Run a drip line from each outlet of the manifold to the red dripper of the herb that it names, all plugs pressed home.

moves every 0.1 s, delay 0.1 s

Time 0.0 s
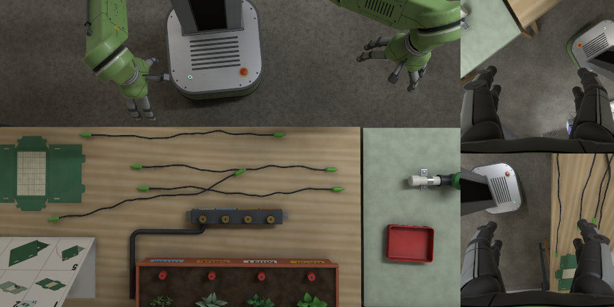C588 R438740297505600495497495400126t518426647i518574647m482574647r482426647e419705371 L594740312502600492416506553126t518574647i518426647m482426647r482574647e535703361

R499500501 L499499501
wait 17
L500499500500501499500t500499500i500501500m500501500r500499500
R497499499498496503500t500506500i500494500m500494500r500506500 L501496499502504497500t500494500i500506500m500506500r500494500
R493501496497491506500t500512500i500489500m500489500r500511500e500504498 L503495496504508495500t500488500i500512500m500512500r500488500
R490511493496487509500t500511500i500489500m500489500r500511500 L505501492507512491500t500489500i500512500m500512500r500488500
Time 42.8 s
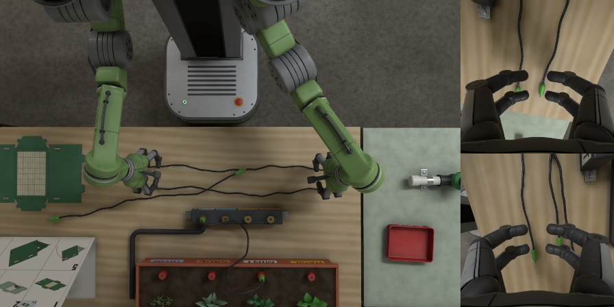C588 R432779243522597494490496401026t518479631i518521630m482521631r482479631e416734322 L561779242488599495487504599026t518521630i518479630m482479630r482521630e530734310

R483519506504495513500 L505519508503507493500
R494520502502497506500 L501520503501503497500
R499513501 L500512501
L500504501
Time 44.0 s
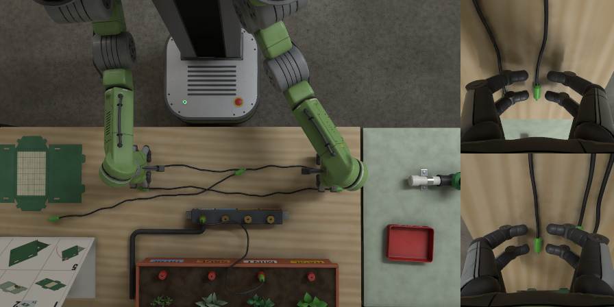C588 R423794246500600501499501400026t518479631i518521630m482521631r482479631e417740322 L564794245500600501500499600026t518521630i518479630m482479630r482521630e528743312

R499506501t500504500i500495500m500495500r500505500 L499505501t500496500i500504500m500505500r500495500
R500503501m500495500r500505500 L500502501t500496500i500504500
R500501501t500504500i500495500m500495500r500505500 L500501501t500496500i500504500m500505500r500495500
R500501501i500495500m500495500r500505500 Lt500497500i500504500m500505500r500495500
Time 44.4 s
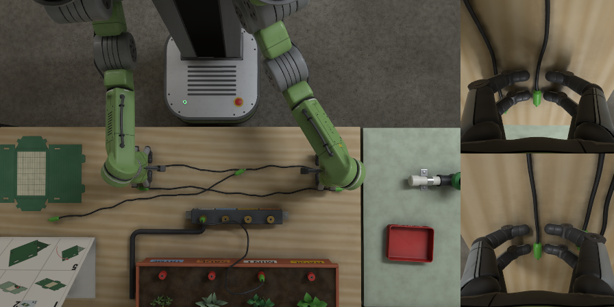C588 R423797246500600501499501400018t518483631i518517630m482516631r482483631e417741323 L564797245500600500500500600019t518518630i518483630m482483630r482517630e528745312

Rt500503500i500495500m500495500r500505500 L499500501t500497500i500504500m500505500r500495500
Rt500503500i500495500m500495500r500505500 Lt500497500i500504500m500505500r500495500
Rt500504500i500495500m500501500r500500499 Lt500496500i500504500m500499500r500501500
R499501501t500504500i500495500m500501499r500500499 Lt500496500i500504500
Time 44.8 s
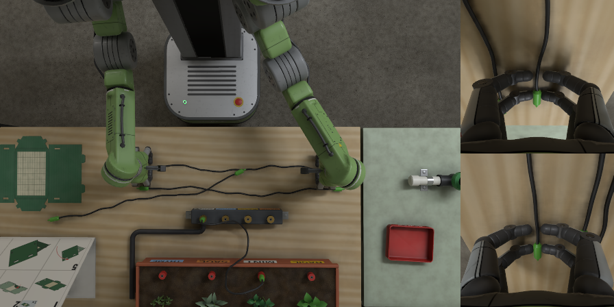C588 R423797246500600500499500400010t518486631i518512630m482513631r482487631e417741323 L564797245500600500500500600012t518514630i518486630m482487631r482513631e528745312

Rt500504500i500495500 Lt500496500i500504500r500501499
Rt500504500i500495500 Lt500496500i500504500
Rt500504500i500495500 Lt500496500i500504500
Rt500504500i500495500 Lt500496500i500505500
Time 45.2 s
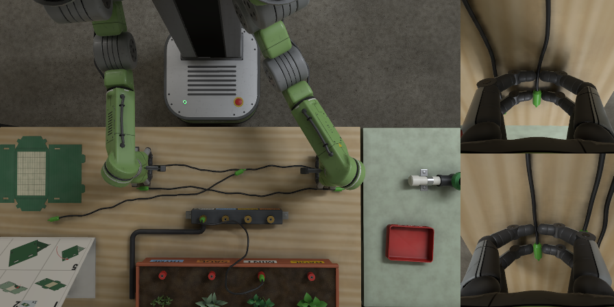C588 R423797246500600500499500400002t518490631i518508631m482515630r482486631e417741323 L564797245500600500500500600003t518510631i518490630m482486630r482514630e528745312

Rt500500499i500498499m500499500 Lt500496500i500505500
Rt500507494i500488492m500489494r500512494 Lt500498499i500501499
Rt500514489i500478483m500479487r500521486 Lt500494495i500511493m500511495r500490495
Rt500519486i500473478m500474481r500526481 Lt500487490i500520485m500520488r500480488
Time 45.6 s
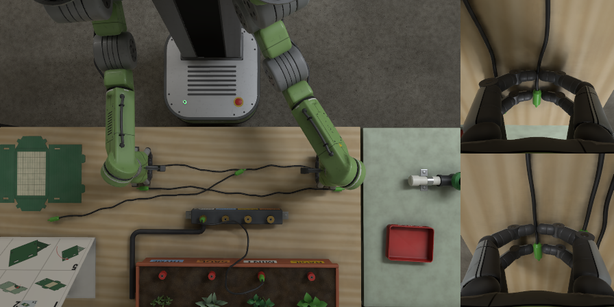C588 R423797246500600500499500400001t518490631i518507631m482514630r482487630e417741323 L564796245500600500500500600001t518509632i518491632m482485631r482515630e528745312

Rt500518487m500476483 Lt500482486i500527478m500526481r500474481
Ri500474480 Lt500483487r500476483
Li500526480r500476483
Rm500477484 Lm500524483
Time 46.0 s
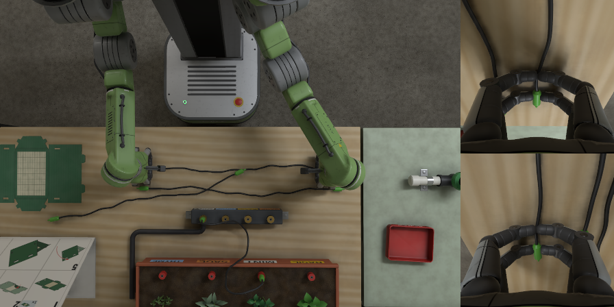C588 R423797246500600501499501400000t518492630i518507630m482511628r482488629e417741323 L564797245500600500500500600000t518507630i518493630m482488629r482511628e528745312

hold
R500499501 L500498501
R500494503 L500494503
R501489507 L500490506
R501485513500501499500e499499510 L499486513
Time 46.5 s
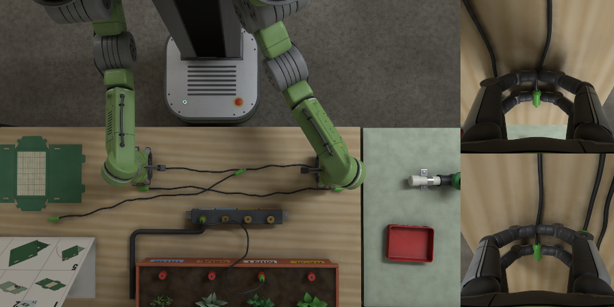C588 R423796247500600501499501400000t518492630i518506630m482511628r482488629e417741323 L564796246500600500500500600000t518507630i518493630m482488629r482511628e527744313

R502484519499501498500e499502516 L499485520500498501500
R503480523498502497500e498502521 L500482524499497502500e498496508
R505475522498503496500e498500520 L502479524498495503500
R509467509496506493500e499498509 L504474513497492505500e498497509
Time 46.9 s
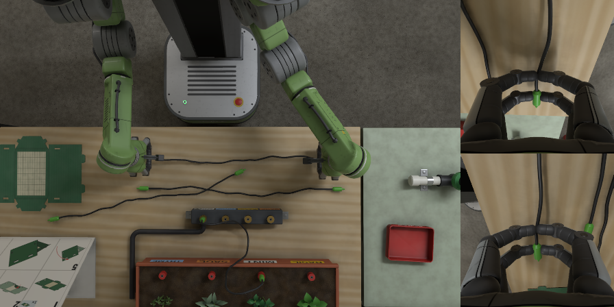C588 R425786256504600498496498400000t518492630i518506630m482511628r482488629e416741332 L564788255498600498496502600000t518507630i518493630m482488629r482511628e525742319

R513459494493508490500 L506470499496488507500
R518455485492510486500e500497492 L509471489496485510500
R522454481491511483500e500501488 L511473484495482512500
R526458479491512479500e500502488 L513474479493478514500e510487493
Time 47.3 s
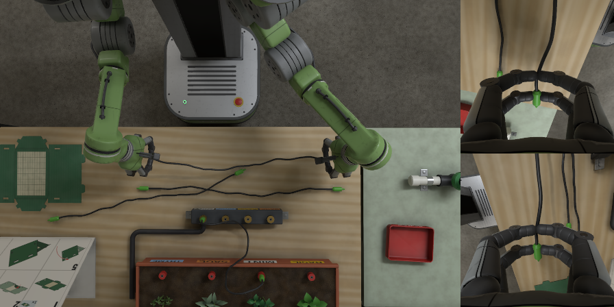C588 R433768251521596484481488402000t518492630i518506630m482511628r482488629e416740331 L567776252486598490474506596000t518507630i518493630m482488629r482511628e530735316

R530463478492512476500e499502490 L513473474492476515500
R534474478493512474500 L513472470491476517500
R536485478494512474500 L513470467489476517500e519480490
R534494480496512476500 L511473468489477515500
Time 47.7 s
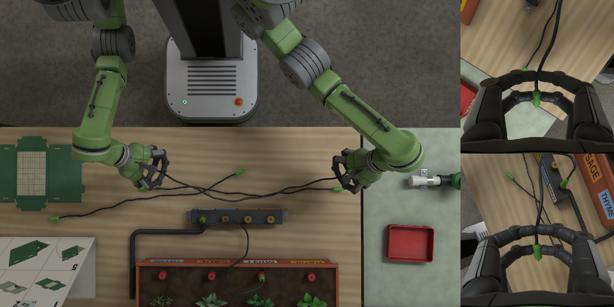C588 R446757242546584471463489408000t518492630i518506630m482511628r482488629e416741328 L572765240472592473445508583000t518507630i518493630m482488629r482511628e538730312

R531498483496511478500 L509475469489480514500
R532499488495509480500 L506481467488482515500
R534498492493508481500 L503486464487484517500
R538497494491506481500 L498489463485486518500
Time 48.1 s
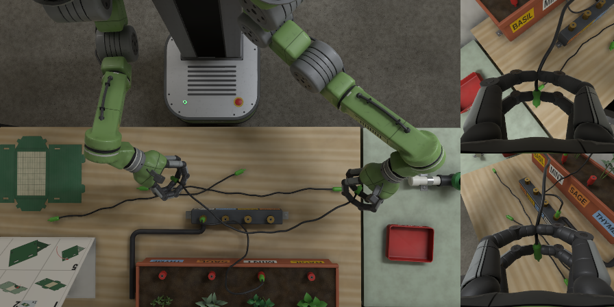C588 R461755235564565459447498415000t518492630i518506630m482511628r482488629e416747329 L576756225463578450422504563000t518507630i518493630m482488629r482511628e544725309

R539495493489505481500 L491488463482487519500
R537492488487504481500 L479484466478490519500
R534491482485503481500 L469479468476493517500
R533495477486501483500 L466479465476495515500
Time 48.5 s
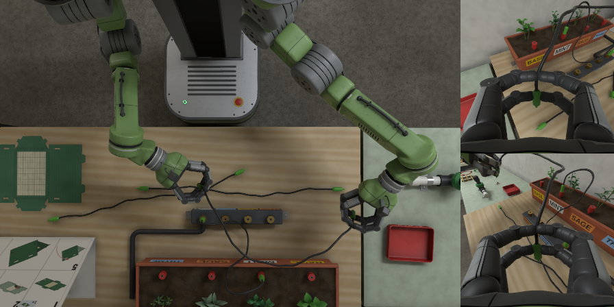C588 R477751230575538446442501419000t518492630i518506630m482511628r482488629e416753335 L570749209455550426413495550000t518507630i518493630m482488629r482511628e544729308

R532499474488501484500 L468482460478496512500
R533502473491501486500 L472486454480496509500m500525483
R533505474493501488500 L475489451483495506500
R532507475495502490500 L477493451485494504500t500483487
